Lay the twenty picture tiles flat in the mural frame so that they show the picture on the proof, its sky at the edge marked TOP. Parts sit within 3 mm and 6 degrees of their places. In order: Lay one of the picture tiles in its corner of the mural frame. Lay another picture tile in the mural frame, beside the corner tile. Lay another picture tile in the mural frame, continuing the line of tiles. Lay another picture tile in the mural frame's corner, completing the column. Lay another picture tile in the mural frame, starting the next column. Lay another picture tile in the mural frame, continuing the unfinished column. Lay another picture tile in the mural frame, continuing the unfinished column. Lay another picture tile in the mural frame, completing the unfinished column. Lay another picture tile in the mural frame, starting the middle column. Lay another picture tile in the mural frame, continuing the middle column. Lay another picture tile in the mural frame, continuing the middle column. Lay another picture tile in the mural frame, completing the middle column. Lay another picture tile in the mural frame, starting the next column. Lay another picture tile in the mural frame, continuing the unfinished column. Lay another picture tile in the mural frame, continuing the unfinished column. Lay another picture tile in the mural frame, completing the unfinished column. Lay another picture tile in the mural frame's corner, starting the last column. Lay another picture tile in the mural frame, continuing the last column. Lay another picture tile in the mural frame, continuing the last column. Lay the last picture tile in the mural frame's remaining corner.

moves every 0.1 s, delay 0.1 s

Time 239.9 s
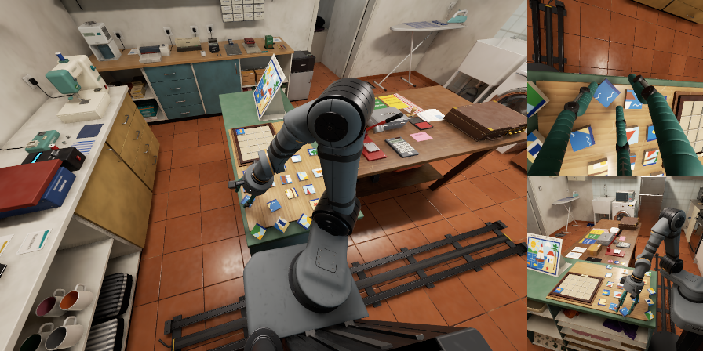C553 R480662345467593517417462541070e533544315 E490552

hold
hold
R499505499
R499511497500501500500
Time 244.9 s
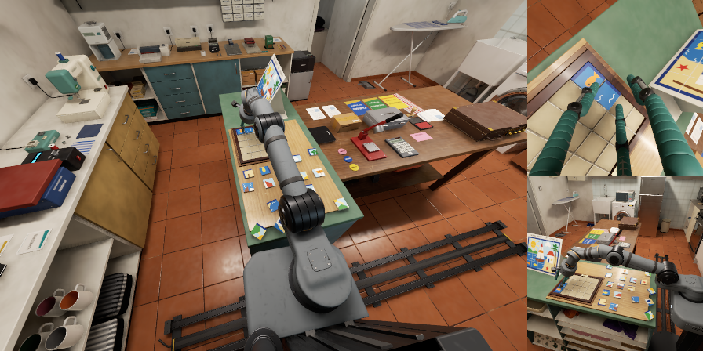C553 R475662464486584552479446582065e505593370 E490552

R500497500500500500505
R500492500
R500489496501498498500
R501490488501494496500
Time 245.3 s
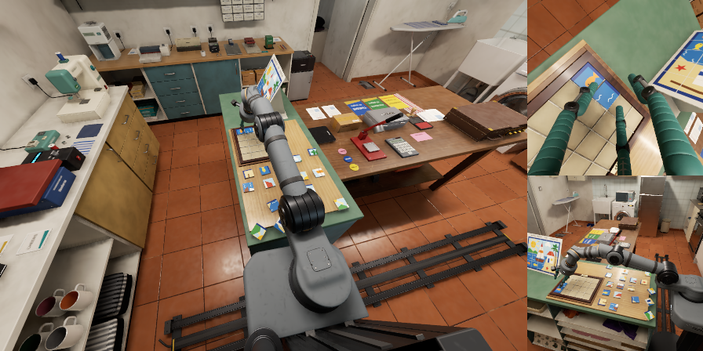C553 R475659464487584552478446581070e505591369 E490552

R502492477501488491500e507464486
R505495464501482486500e511459480
R507497453501476483500
R508498444501471480500
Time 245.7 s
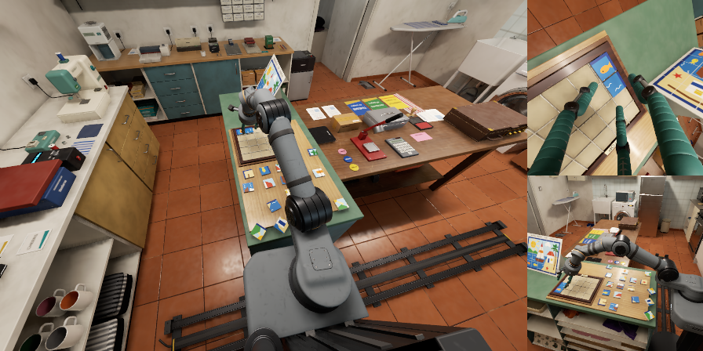C553 R477657450489585552449450570070e508573361 E490552

R507499437500468477500
R507500435499467475500
R508501436499467475500
R509502435498466476500
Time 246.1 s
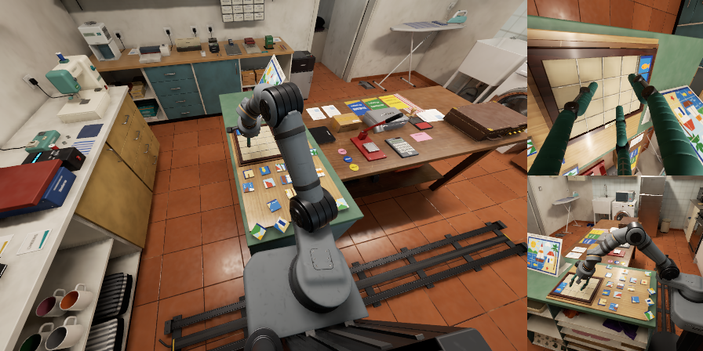C553 R480656423494586550409475532070e511557345 E490552

R509502435498466476500
R509503436498466476500
R508504436497466476500
R508504436496466477500
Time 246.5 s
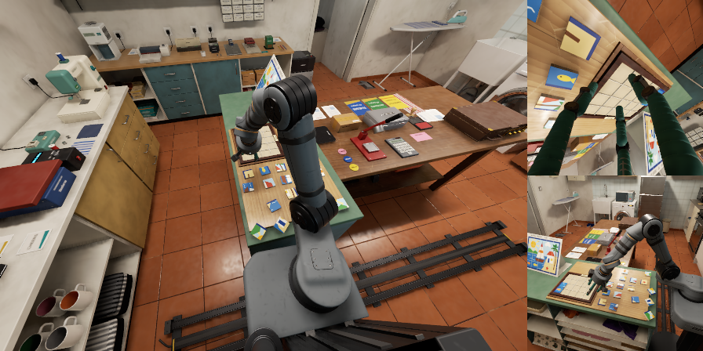C553 R484656395499588548402508482070e514548329 E490552

R508504436496466477500
R508505436496466477500
R508505437495466477500e507495474
R508504437494465477500e511497478
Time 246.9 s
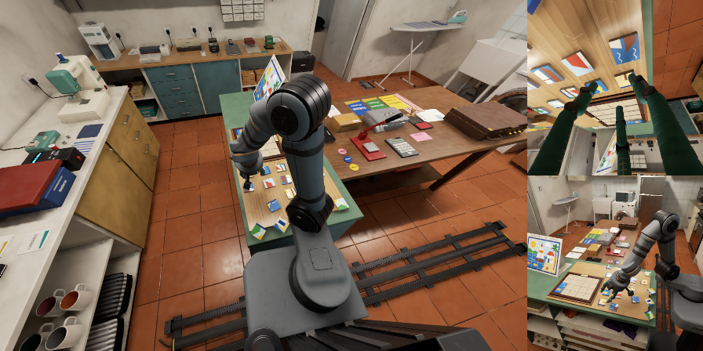C553 R488657368504589545432535436070e517544316 E490552

R509504436494465478500e509498480
R508503436493465479500e506498481
R508503436493465478500e504500482
R507503436492465478500e500501482
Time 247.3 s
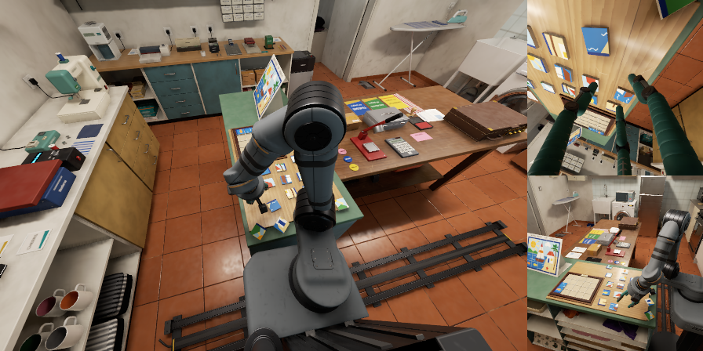C553 R492657340509590543487544411070e521543307 E490552

R508504438491467479500e495503482
R507507444491470482500e492504483
R505511453492475485500e489507483
R503513467494483489500e488508485
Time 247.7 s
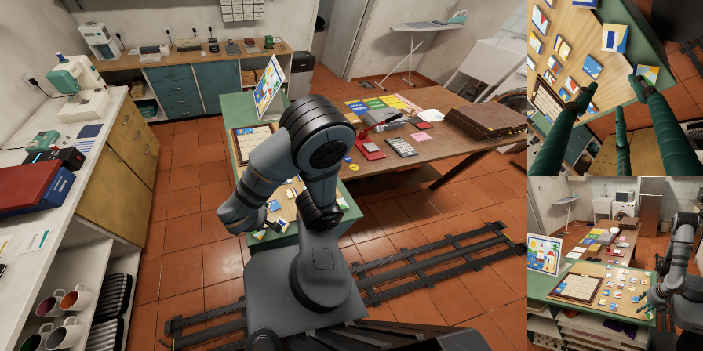C553 R495660317513590540538533414070e518544298 E490552

R502512480496490493500e490509488
R500507490497496497500
hold
hold
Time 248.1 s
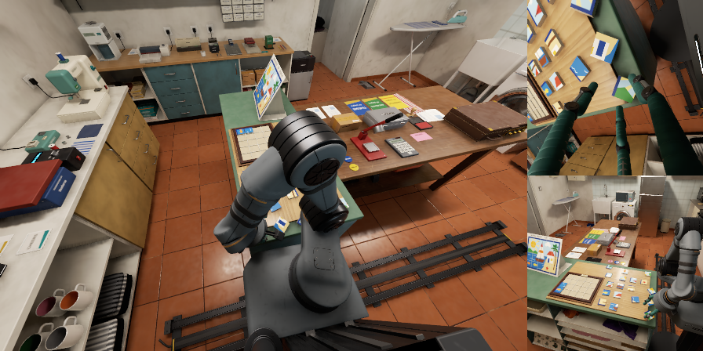C553 R496663311515591539548528417070e516547295 E490552

R500501500
hold
R500500500
hold
R500499500e502501502
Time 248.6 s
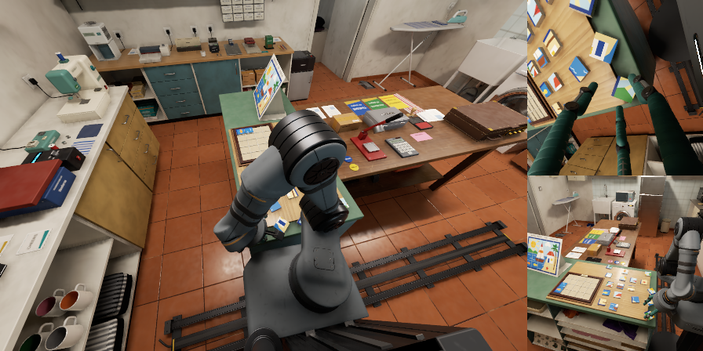C553 R496663311515591538548527417070e516547295 E490552

R500499500e506504503
Re510508505
Re512511505
Re513513505
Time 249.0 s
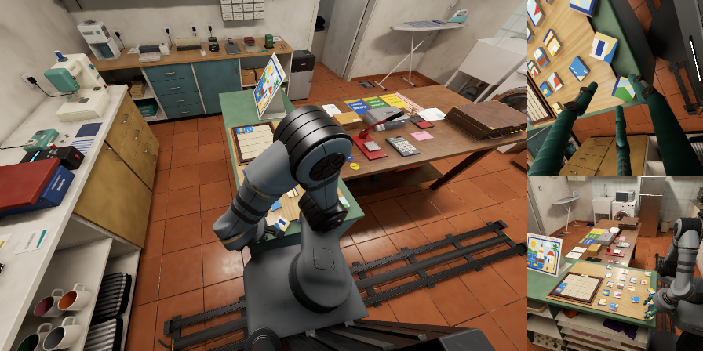C553 R496659311515591538548527416070e520545297 E490552

Re512513505
R500501500e510512505
Re506510504
hold
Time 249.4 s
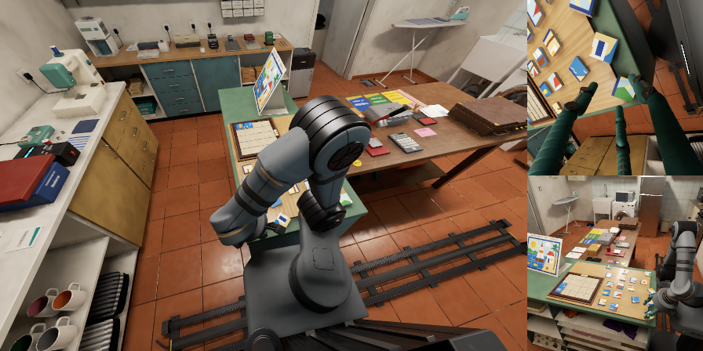C553 R496652311515591538548527416070e524543300 E490552

hold
hold
hold
R500501500501500499500
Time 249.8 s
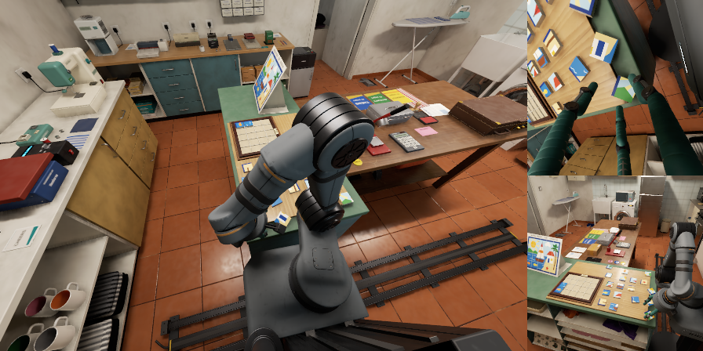C553 R496651311515591538548527417070e524543300 E490552

R501504498509500497500
R501506496516500496500
R499508497513500497500
R500508500505500499481
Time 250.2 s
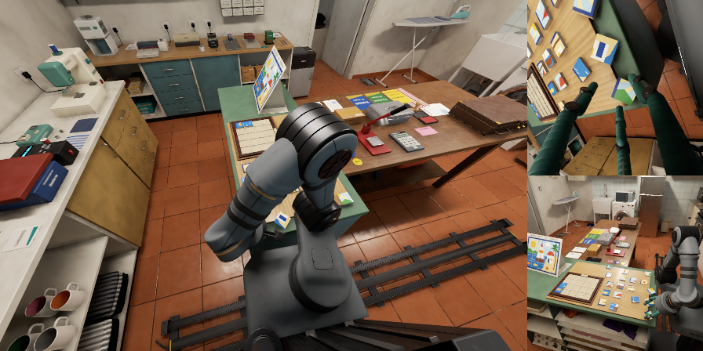C553 R496653310519584552549537421070e514546292 E490552

R502506502
hold
hold
hold
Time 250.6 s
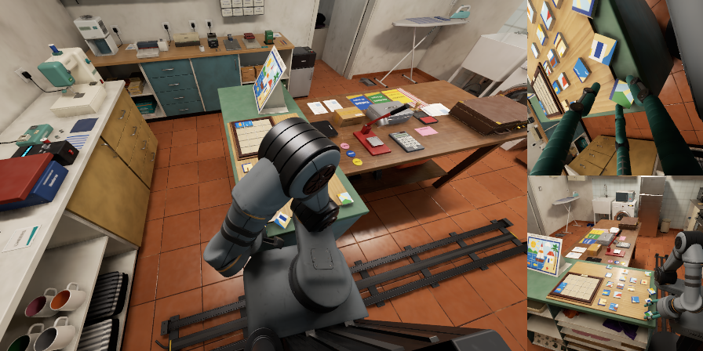C553 R496655311519582553549539422057e512546291 E490552

hold
R500498500
R499487500
R499477502
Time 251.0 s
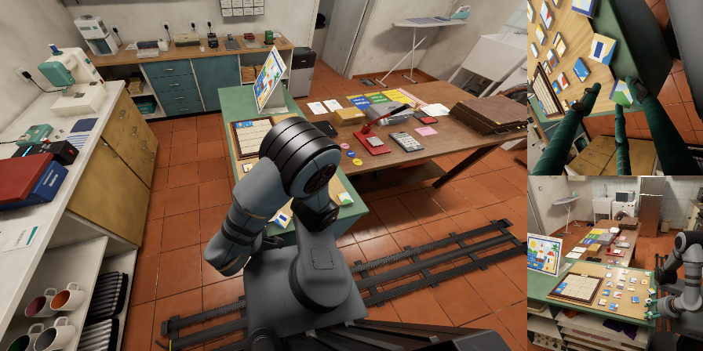C553 R496654311519583553549538422057e514545292 E490552

R500480508500499500500
R500487518501498499500
R499492534501495498500
R498494548500493498500
